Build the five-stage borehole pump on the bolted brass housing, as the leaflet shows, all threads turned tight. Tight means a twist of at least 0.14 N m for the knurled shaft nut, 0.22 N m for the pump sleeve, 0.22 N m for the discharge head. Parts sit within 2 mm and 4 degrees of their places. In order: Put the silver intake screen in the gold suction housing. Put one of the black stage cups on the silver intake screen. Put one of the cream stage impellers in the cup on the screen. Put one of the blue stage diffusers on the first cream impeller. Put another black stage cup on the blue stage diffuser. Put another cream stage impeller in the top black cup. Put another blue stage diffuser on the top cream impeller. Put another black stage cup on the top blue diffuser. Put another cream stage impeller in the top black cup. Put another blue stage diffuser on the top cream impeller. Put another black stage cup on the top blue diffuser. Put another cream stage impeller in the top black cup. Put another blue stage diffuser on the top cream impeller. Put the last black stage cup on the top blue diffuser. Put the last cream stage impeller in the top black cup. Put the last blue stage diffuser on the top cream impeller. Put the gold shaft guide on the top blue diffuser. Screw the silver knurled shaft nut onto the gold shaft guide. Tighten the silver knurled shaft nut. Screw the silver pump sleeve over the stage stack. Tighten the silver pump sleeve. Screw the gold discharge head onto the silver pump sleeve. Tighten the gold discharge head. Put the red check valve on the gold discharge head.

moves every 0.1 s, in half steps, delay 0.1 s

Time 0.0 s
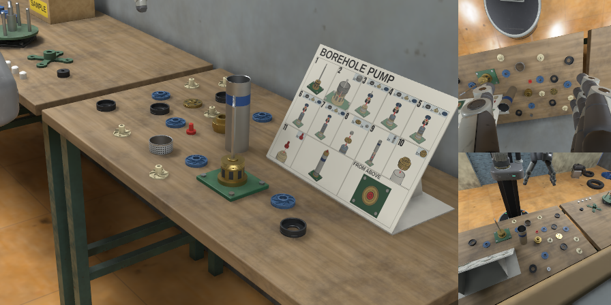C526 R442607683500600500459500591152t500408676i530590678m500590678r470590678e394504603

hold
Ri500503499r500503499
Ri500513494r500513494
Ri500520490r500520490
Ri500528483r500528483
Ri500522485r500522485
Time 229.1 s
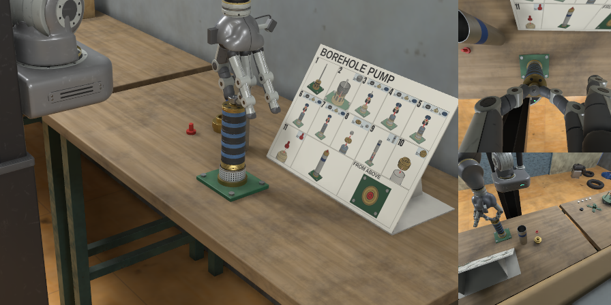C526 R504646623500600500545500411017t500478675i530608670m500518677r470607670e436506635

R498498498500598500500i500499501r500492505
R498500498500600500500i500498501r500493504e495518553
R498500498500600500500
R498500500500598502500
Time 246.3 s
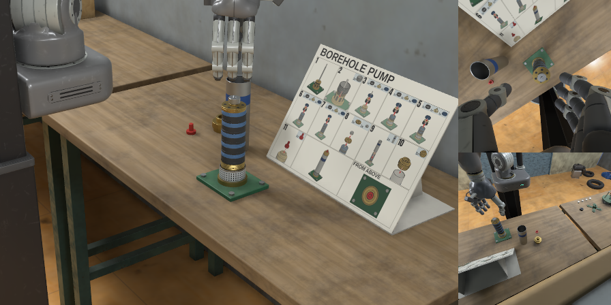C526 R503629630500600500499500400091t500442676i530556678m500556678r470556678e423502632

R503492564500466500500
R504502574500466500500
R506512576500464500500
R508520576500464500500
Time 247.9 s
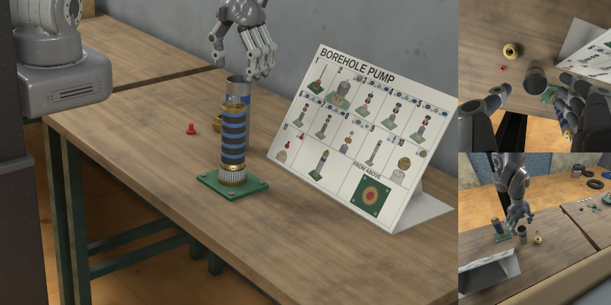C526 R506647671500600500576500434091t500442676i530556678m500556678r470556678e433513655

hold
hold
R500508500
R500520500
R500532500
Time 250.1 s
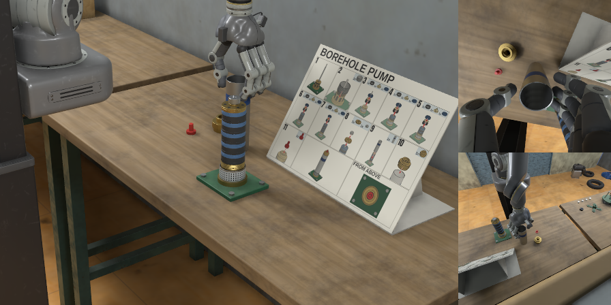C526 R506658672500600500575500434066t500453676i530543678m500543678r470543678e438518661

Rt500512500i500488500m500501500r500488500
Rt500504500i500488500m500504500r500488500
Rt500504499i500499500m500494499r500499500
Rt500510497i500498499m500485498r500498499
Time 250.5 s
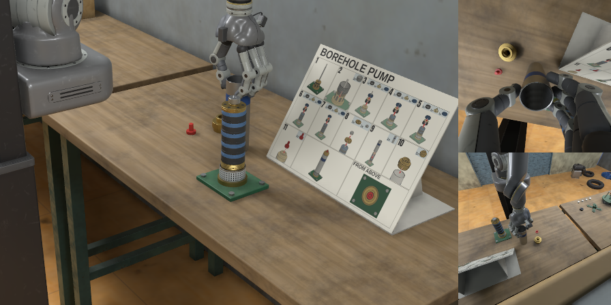C526 R506658672500600500575500434057t500462676i530529678m500543678r470529678e438518661

Rt500520494i500494497m500480496r500495497
Rt500522493i500492497m500481496r500492497
Rt500524493i500491498m500477496r500491498
Rm500476495
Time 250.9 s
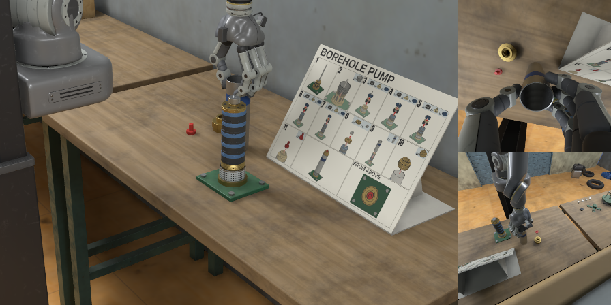C526 R506659672500600500575500434053t500464675i530527676m500541678r470527676e438518661

hold
hold
R500488498500498500500
R498474498500494500500
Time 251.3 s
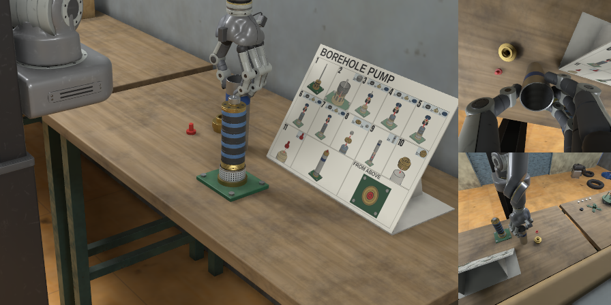C526 R506658672500600500576500435053t500464675i530527677m500541679r470526677e438518661

R495454495502484500500
R492436489502476498500
R491430481502472498500
R491434479502468500500
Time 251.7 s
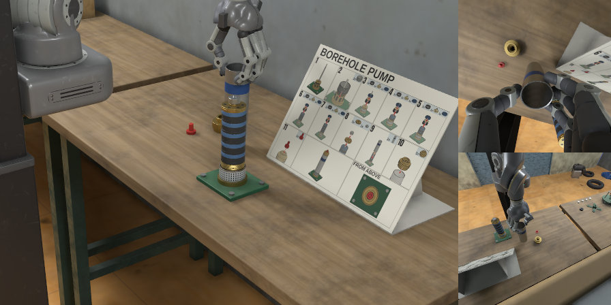C526 R505647670501600502584500446053t500465675i530526677m500541679r470526677e434513653

R495440476502466500500
R496444474502466500500
R496446474500466500500
R496446474500466500500
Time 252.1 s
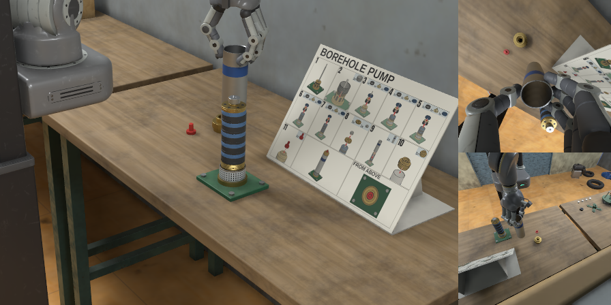C526 R504634664501600504595500469053t500465675i530526677m500541679r470526677e429505639

R496446472500466500500
R494444469500466502500
R493442467500466502500
R493440465500466500500
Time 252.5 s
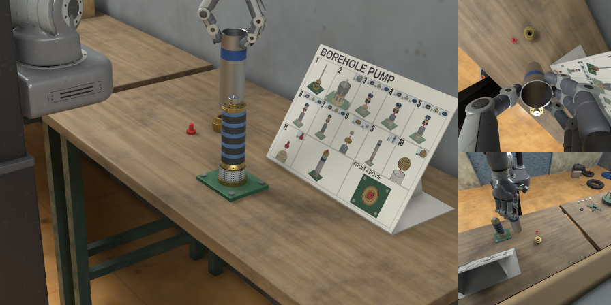C526 R502622658500600505600500496053t500465675i530526677m500541679r470526677e425501626

R490436459500466500500
R488434453498466500500
R490438445496466501500
R493442436496466501500
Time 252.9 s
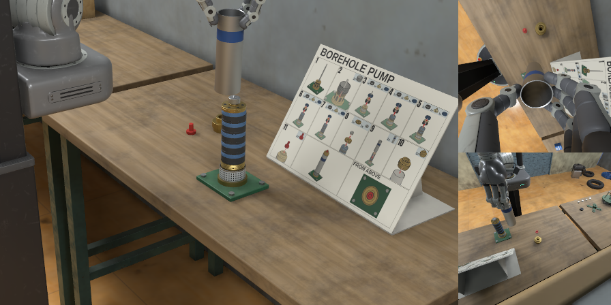C526 R500609648500600504597499522053t500465675i530526677m500541679r470526677e419499611

R502454425496468501500
R509466418496468501500e486504457
R514482423496470501500
R516494437496476499500
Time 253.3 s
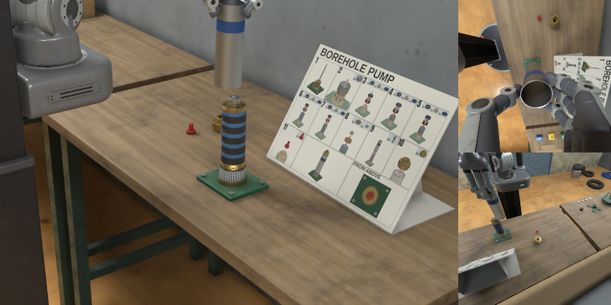C526 R501600631500600502589499546053t500465675i530526677m500541679r470526677e414499598

R512500458496484499500
R507500479498490500500
R503500494
hold
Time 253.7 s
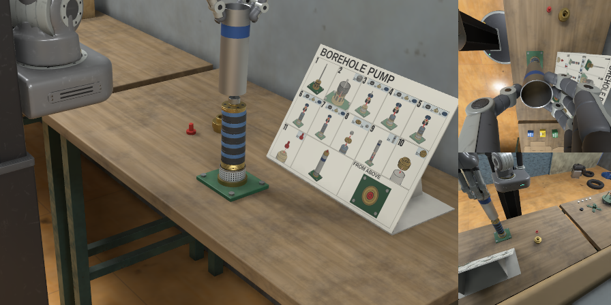C526 R503600623500600501583500556053t500465675i530526677m500541679r470526677e413500597

R500498500
hold
hold
R500508500500500498500
R500520498499500496500
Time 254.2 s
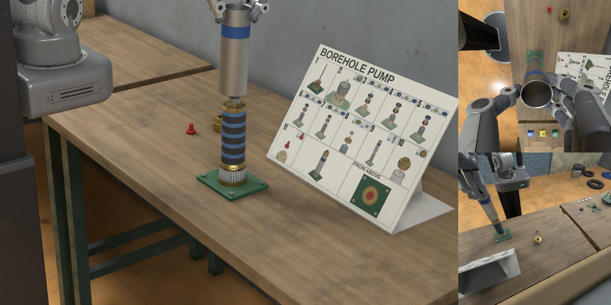C526 R503600623500600501583500556053t500465675i530526677m500541679r470526677e413500597

R500526498501500496500
R500524498t500522494i500494498m500475494
R498520498502500498500
R498516498
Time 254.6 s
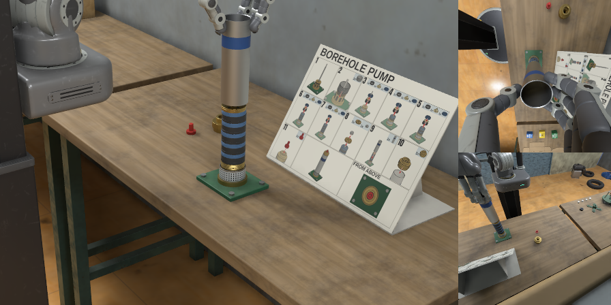C526 R503606623502600501583498556053t500465675i530526677m500541679r470526677e414500597

R500512500
R500510500
hold
R498508500
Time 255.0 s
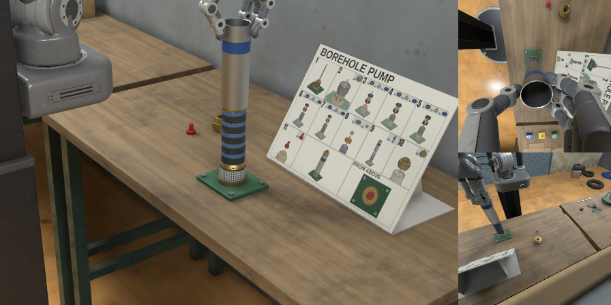C526 R504608623503600502583497556053t500465675i530526677m500541679r470526677e414499598

hold
hold
R500512502
R500528502
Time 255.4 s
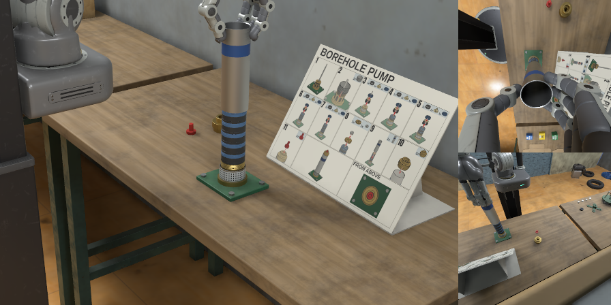C526 R503611623503600501583497556053t500464675i530526677m500541679r470526677e415499600

R500548502
R500562500
R500574500
R500578500
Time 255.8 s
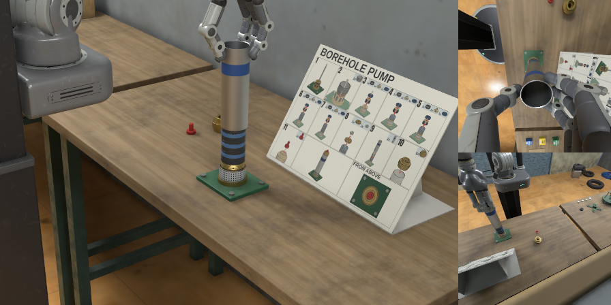C526 R503622623502600501583497556053t500464675i530526677m500541679r470526677e419499608

R500576500
R498566500
R498546498e531514548
R500528498e520510532
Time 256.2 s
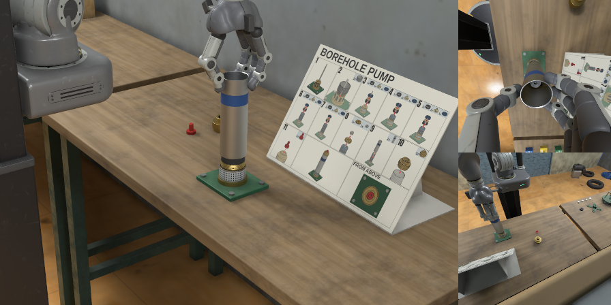C526 R503639623502600501583498556053t500464675i530526677m500541679r470526677e428502624

R500518500e514506516
R500514500e511506509
R498508500
hold
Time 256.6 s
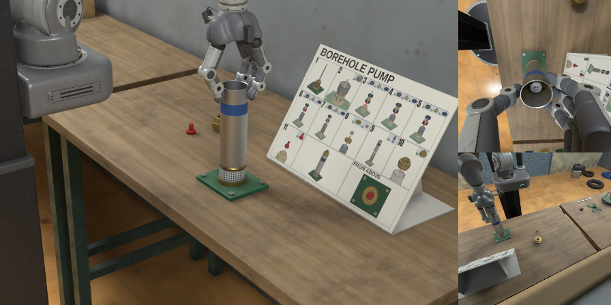C526 R503643623503600501583497556053t500464675i530526677m500540679r470526677e432503630

hold
hold
hold
R502500500500514500500
R500500500500530500500
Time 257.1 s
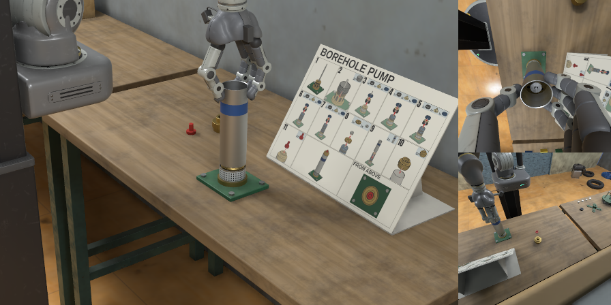C526 R503643623503600501583497556053t500464675i530526677m500540679r470526677e432503630

R500500500500544500500i500495499m500475493r500494498
R500500500500556500500
R500500502500562500500
R500500502500564500500
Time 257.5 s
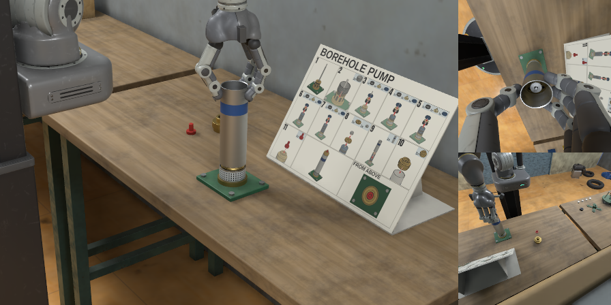C526 R503643623503600500596497527053t500464675i530526677m500540678r470526677e432504633

R502500502500564498500e497510535
R502500500500562498500
R502500500500562500500
R502500500500564500500
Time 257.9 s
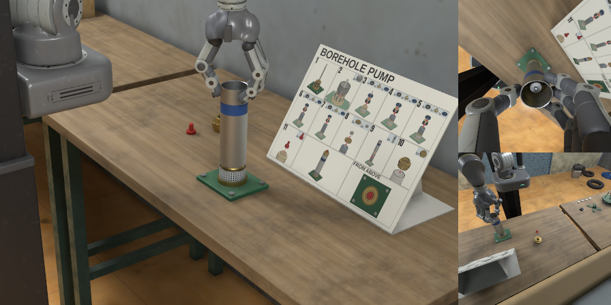C526 R503643624503600499598497479053t500464676i530526677m500540678r470526677e431506640

R502500502500562498500
R502500500500562498500e499522551
R502500500500562500500
R502500502500562500500
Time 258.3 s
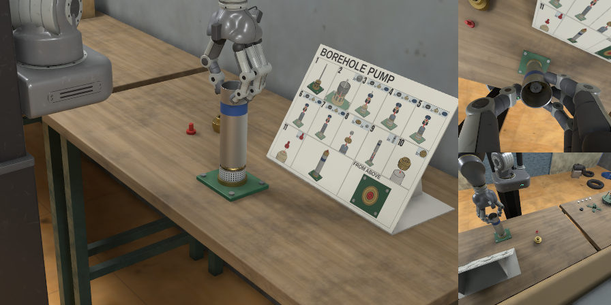C526 R503643624502600498576497435053t500464676i530526677m500540678r470525677e431510649

R502500500500562498500
R502500500498562498500
R504500499498562500500
R504500499500562500500
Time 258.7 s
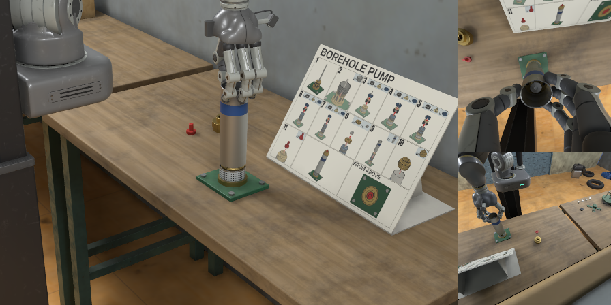C526 R504643624501600497537497407053t500464676i530526677m500540678r470525677e431516660

R504500499500562500500
R504500499498562500500
R504500497498562500500
R504500497500562500500
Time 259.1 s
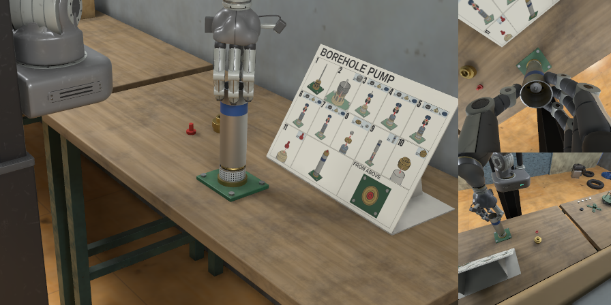C526 R504643625499600497489497401053t500464676i530526677m500540678r470526677e432524671

R504500497500562500500
R504500497498562500500
R504500497498562500500
R504500497500562500500
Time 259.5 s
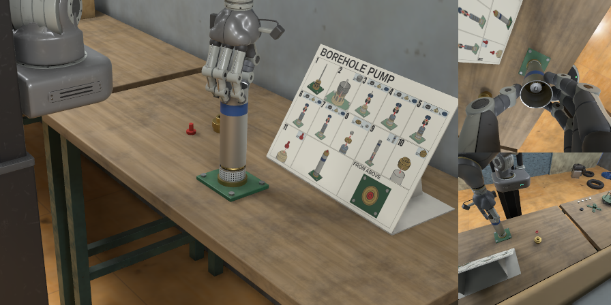C526 R504643624498600498444497417053t500464676i530526677m500540678r470526677e434533679

R502500498500562500500
R501498496500562500500
R501498496500562500500
R501500496500562502500
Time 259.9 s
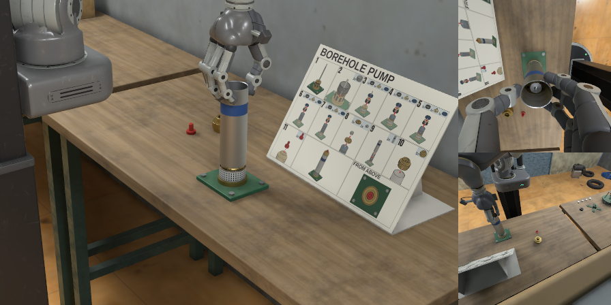C526 R505643624498600499412498453053t500464676i530526677m500540678r470526677e436542686

R501498496500562502500
R501498496500560500500
R502498498500548500500
R502498498500534502500
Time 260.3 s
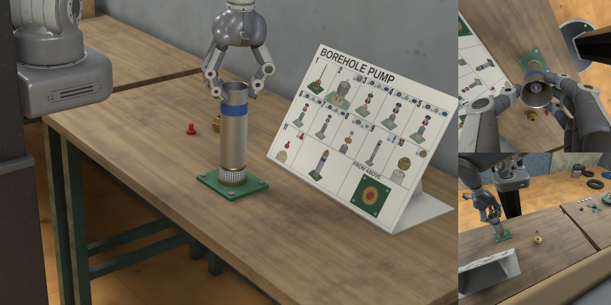C526 R505643624498600500400498499053t500464676i530526677m500540678r470526677e438552691

R502498498500518502500
hold
hold
R500500498t500517495i500496499m500478495r500495499
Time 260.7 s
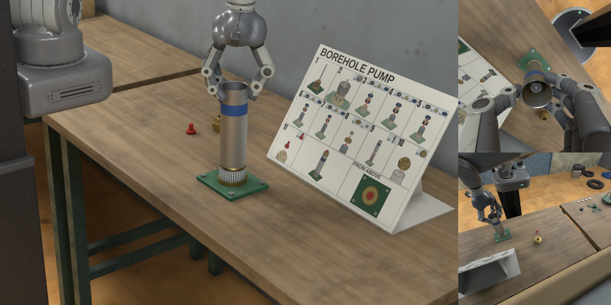C526 R505643623497600500401497515053t500465676i530526677m500541678r470526677e439555693

Rt500510500i500509503m500484498r500505501
Rt500486507i500542506m500504503r500542506
Rt500459505i500578493m500528504r500579493
Rt500446499i500584478m500546499r500586479
R500502500t500455495m500541497
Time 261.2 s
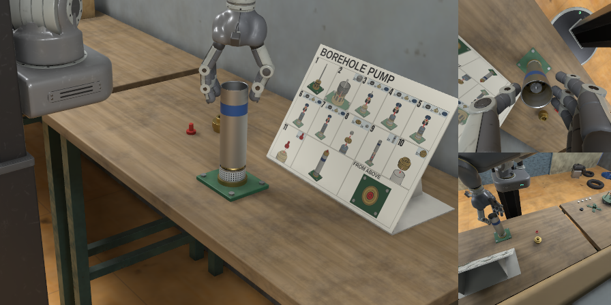C526 R505643623497600500401497515072t500453681i530565683m500548682r470564683e439555693

Rt500476494m500525495
Rt500489496i500511492r500511492
Rt500493497
Rt500500499m500497500
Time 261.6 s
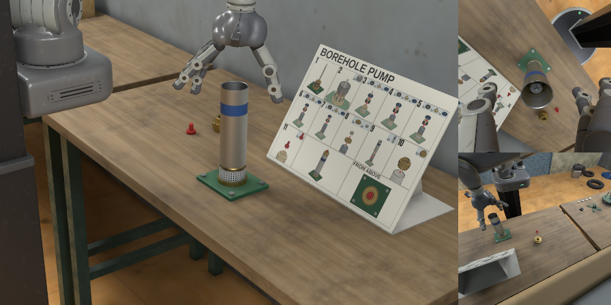C526 R505643623497600501401497515152t500411677i530622659m500589678r470622659e440555692

R500500500500498498500t500510499m500488500
R500500500499496496500
R498500500499494496500t500510499m500490499
R498500500499490496500t500508499m500490499
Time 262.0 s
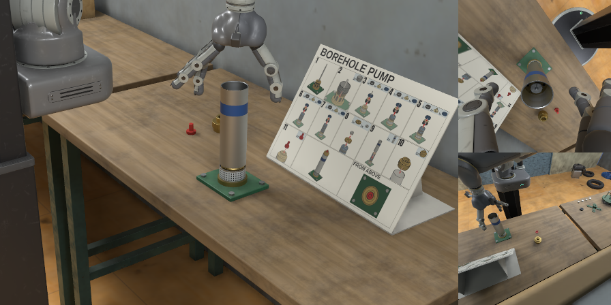C526 R505643623498600500401498513139t500417676i530625657m500579679r470625657e439555693

R500500500500480498500t500508500m500489500
R500500500500470500500t500507500m500488500
R500500500500454500500t500507500m500488500
R500500502500440500500t500507500m500488500
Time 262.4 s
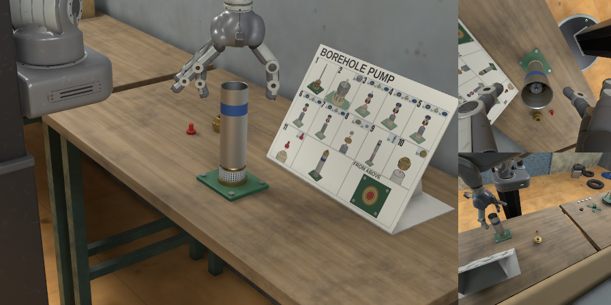C526 R505643623500600500400500498118t500426676i530625657m500567678r470625657e437552692

R498500502500434500500t500507500m500488500
R498500502500434500500t500508500m500488500
R498500500500436500500t500509500m500488500
R498500500500436500500t500510500m500495500
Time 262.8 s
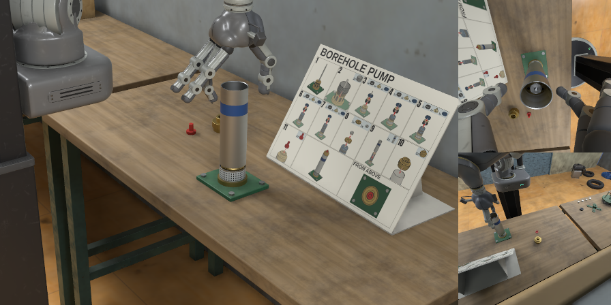C526 R505643624500600500413500451096t500433676i530625657m500552678r470625657e436542686

R498502500500434500500t500510500m500495500
R500500500500434500500t500510500m500496500
R498500500500434500500t500509500
R498500500500436498500t500510500m500498500
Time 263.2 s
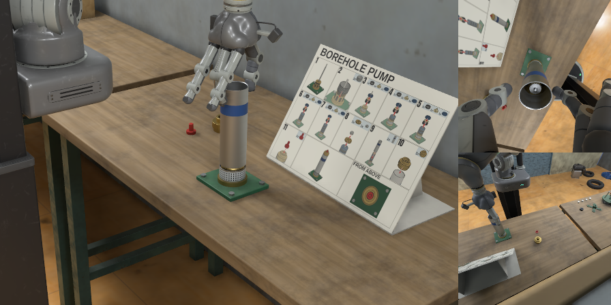C526 R504644624499600500448500414078t500444676i530625657m500545678r470625657e434531678

R498500500500436498500t500502499i500499501m500494499
R500500500500436500500t500509499i500496503m500483497r500497503
R500500498500434500500t500501500i500500499m500499500r500500499e499470460
R500500500500434500500t500503500i500501499m500504501r500501499
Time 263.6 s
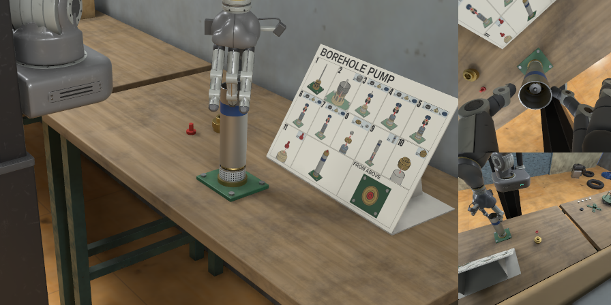C526 R504644624500600500496500400064t500451676i530623658m500539677r470624658e433522668

R500500502500436500500m500506501r500502498
R500500500500436500500
R500502498500434500500t500501500
R498502498500434500500m500500499
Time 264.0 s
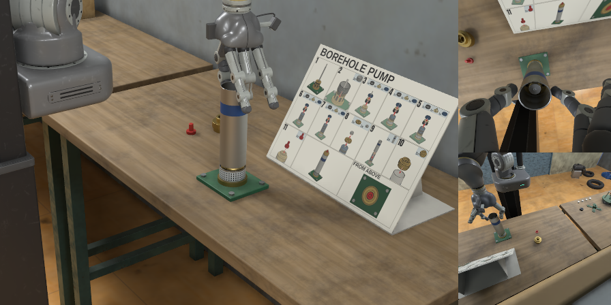C526 R504644624500600500546500411066t500454676i530625657m500543678r470625657e433515658

R498500500500436500500m500499500
R500500500500436500500
R502500500500434500500
R502500500500434500500
